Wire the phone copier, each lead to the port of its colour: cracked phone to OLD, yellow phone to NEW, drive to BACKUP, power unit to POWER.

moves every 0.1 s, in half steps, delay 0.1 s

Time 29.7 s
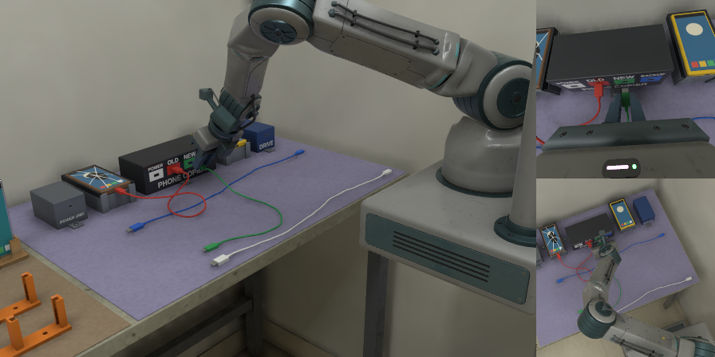C522 R457618567454578543568500573015e506519474

R502500501
hold
hold
hold
R497500503499500497500
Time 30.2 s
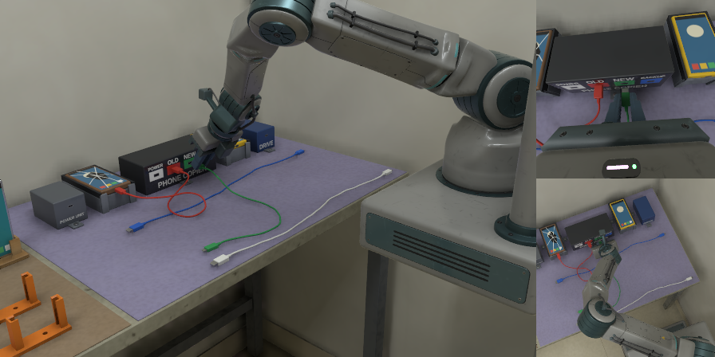C522 R458618567454578543568500573015e506519474

R492498507
R491498509
R492498507
R493500506
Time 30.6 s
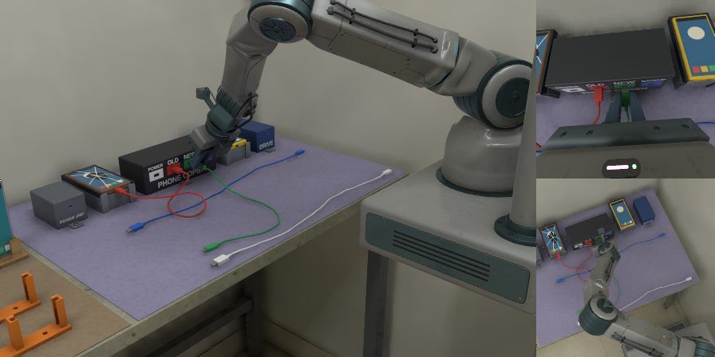C522 R456618568455578543568499573015e506518477

R492500507
R489500510
R484500515
R480498520
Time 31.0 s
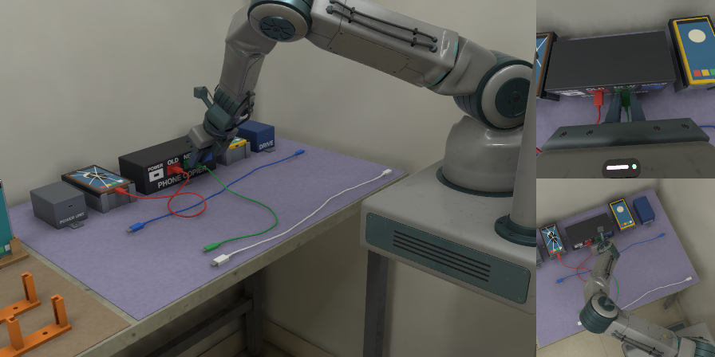C522 R455618569455579542568499573015e506518479

R477498522502500501500
R477498522
R478498521
R485498513
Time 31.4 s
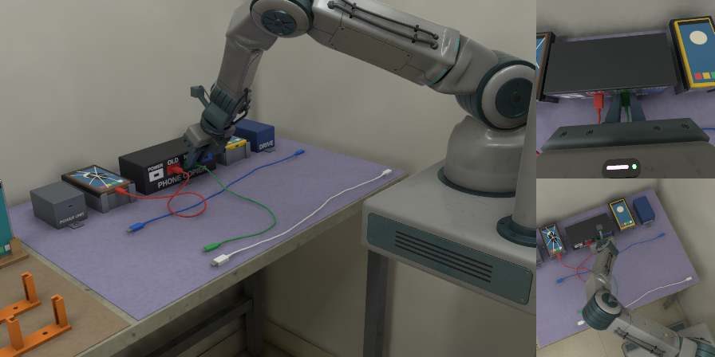C522 R454618570457580542568499573015e506517482

R494498508
R499500502
R503500497
hold
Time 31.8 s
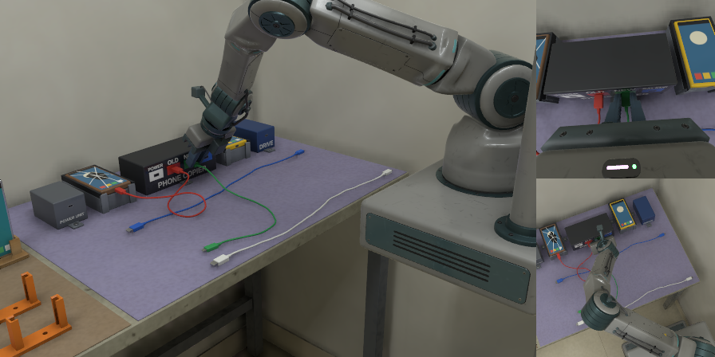C522 R454618570455579543568499573015e506518480

hold
R504500500500500500513
hold
hold
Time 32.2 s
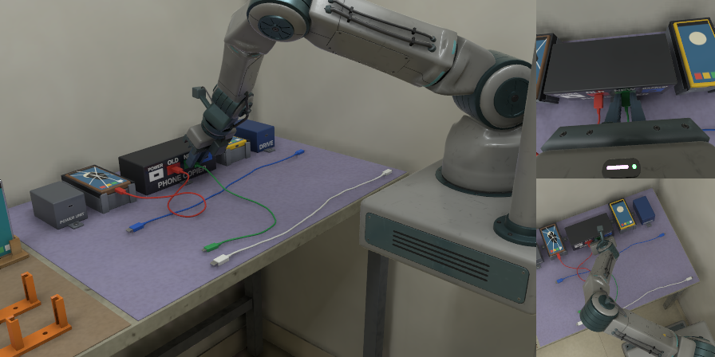C522 R455618570455578543568499573028e506518479

hold
R501496498
R509478491e509482489
R519458482500498500500e518464480
